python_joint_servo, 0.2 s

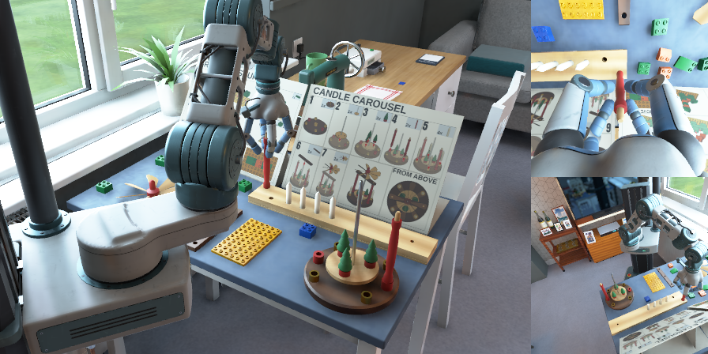R joints -7 -46 35 88 0 57 -25, 491 369 145, 0 0 -100, 21 98 0, 30, tips 0 -24 157, 24 0 157, 0 25 157, -25 0 157. Torso joints 580. Base. Camera 13 -764 757, 33 80 -50, 92 -38 0
arm.servo_j([-0.114, -0.805, 0.617, 1.539, -0.004, 0.987, -0.440])
arm.gripper.move(0.030)
arm.move_thumb(0.000, -0.024, 0.157)
arm.move_index(0.024, 0.000, 0.157)
arm.move_middle(0.000, 0.025, 0.157)
arm.move_ring(-0.025, 0.000, 0.157)
torso.move(0.580)
base.move(0.000, 0.000, 0.000)

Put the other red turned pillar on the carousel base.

arm.servo_j([-0.111, -0.809, 0.647, 1.554, -0.004, 0.938, -0.439])
arm.gripper.move(0.023)
arm.move_thumb(0.000, -0.021, 0.157)
arm.move_index(0.021, 0.000, 0.157)
arm.move_middle(0.000, 0.021, 0.157)
arm.move_ring(-0.022, 0.000, 0.157)
